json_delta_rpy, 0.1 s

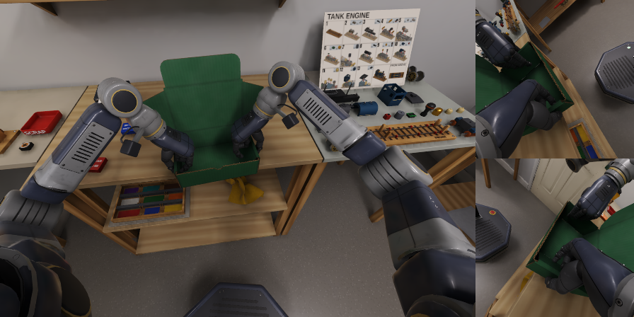R 506 -3 865, 3 -13 -99, -28 95 -13, 20, tips 15 22 124, 15 71 125, 6 43 74, -10 40 66, -21 39 59. L 431 194 866, -6 24 -97, -23 94 24, 0, tips 16 -38 123, 16 -56 124, 6 -45 63, -10 -43 56, -22 -42 51. Base. Camera 110 5 1312, 64 4 -77, 6 -100 0

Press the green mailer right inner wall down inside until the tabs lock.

{"right": {"position": {"x": -0.3, "y": -0.1, "z": -0.1}, "rotation": {"roll": -0.2, "pitch": -0.2, "yaw": 0.0}, "grip": 0.20, "index": {"index_x": -1.3, "index_y": 0.1, "index_z": 0.4}}, "left": {"position": {"x": 0.0, "y": 0.3, "z": -0.1}}}
